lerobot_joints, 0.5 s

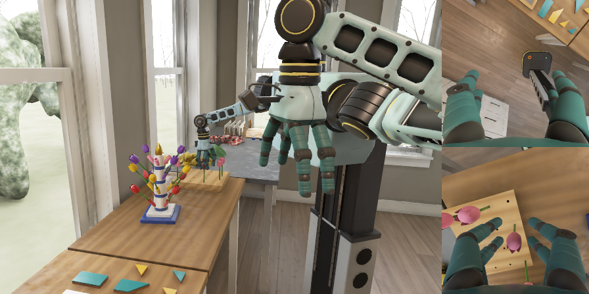R joints 113 120 -129 84 -98 78 104, 181 -633 133, -9 9 -99, 70 71 0, 40, tips 19 -28 131, 19 28 131, -19 29 131, -19 -29 131. L joints 126 91 -92 133 -67 114 -44, 297 331 447, 0 0 -100, 0 -100 0, 112, tips 19 66 131, 19 -66 131, -19 -66 131, -19 66 131. Torso joints 812. Base. Camera 537 721 604, -29 -92 -26, -96 30 1
{"right_j1.pos": 113.0, "right_j2.pos": 120.2, "right_j3.pos": -128.9, "right_j4.pos": 84.4, "right_j5.pos": -98.3, "right_j6.pos": 77.6, "right_j7.pos": 103.9, "right_grip.pos": 36, "right_thumb_x.pos": 18.6, "right_thumb_y.pos": -28.2, "right_thumb_z.pos": 131.2, "right_index_x.pos": 18.6, "right_index_y.pos": 28.2, "right_index_z.pos": 130.8, "right_middle_x.pos": -18.6, "right_middle_y.pos": 28.7, "right_middle_z.pos": 130.9, "right_ring_x.pos": -18.6, "right_ring_y.pos": -28.8, "right_ring_z.pos": 130.9, "left_j1.pos": 125.6, "left_j2.pos": 91.3, "left_j3.pos": -92.4, "left_j4.pos": 132.6, "left_j5.pos": -66.7, "left_j6.pos": 114.3, "left_j7.pos": -43.6, "left_grip.pos": 100, "left_thumb_x.pos": 18.6, "left_thumb_y.pos": 66.1, "left_thumb_z.pos": 131.0, "left_index_x.pos": 18.6, "left_index_y.pos": -66.1, "left_index_z.pos": 131.0, "left_middle_x.pos": -18.6, "left_middle_y.pos": -66.1, "left_middle_z.pos": 131.0, "left_ring_x.pos": -18.6, "left_ring_y.pos": 66.1, "left_ring_z.pos": 131.0, "t1.pos": 812.2, "forward.pos": 0.0, "left.pos": 0.0, "turn_left.pos": 0.0}

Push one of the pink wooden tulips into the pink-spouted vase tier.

{"right_j1.pos": 113.1, "right_j2.pos": 120.1, "right_j3.pos": -129.5, "right_j4.pos": 83.7, "right_j5.pos": -98.1, "right_j6.pos": 76.8, "right_j7.pos": 103.8, "right_grip.pos": 36, "right_thumb_x.pos": 18.2, "right_thumb_y.pos": -28.0, "right_thumb_z.pos": 130.6, "right_index_x.pos": 18.6, "right_index_y.pos": 28.5, "right_index_z.pos": 130.9, "right_middle_x.pos": -18.6, "right_middle_y.pos": 28.4, "right_middle_z.pos": 130.9, "right_ring_x.pos": -18.6, "right_ring_y.pos": -28.6, "right_ring_z.pos": 130.9, "left_j1.pos": 125.6, "left_j2.pos": 91.3, "left_j3.pos": -92.4, "left_j4.pos": 132.6, "left_j5.pos": -66.7, "left_j6.pos": 114.4, "left_j7.pos": -43.6, "left_grip.pos": 100, "left_thumb_x.pos": 18.6, "left_thumb_y.pos": 66.1, "left_thumb_z.pos": 131.0, "left_index_x.pos": 18.6, "left_index_y.pos": -66.1, "left_index_z.pos": 131.0, "left_middle_x.pos": -18.6, "left_middle_y.pos": -66.1, "left_middle_z.pos": 131.0, "left_ring_x.pos": -18.6, "left_ring_y.pos": 66.2, "left_ring_z.pos": 131.0, "t1.pos": 812.2, "forward.pos": -0.1, "left.pos": 0.0, "turn_left.pos": 0.0}
